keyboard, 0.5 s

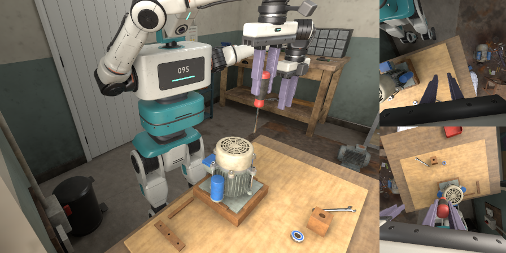R 194 200 560, 0 100 0, -92 0 -40, 29. L 352 327 738, 0 100 0, 83 0 56, 30. Base. Camera 597, -1 49 87, 100 2 0

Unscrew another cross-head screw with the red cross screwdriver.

R> d4 f47 s1 e61 x28
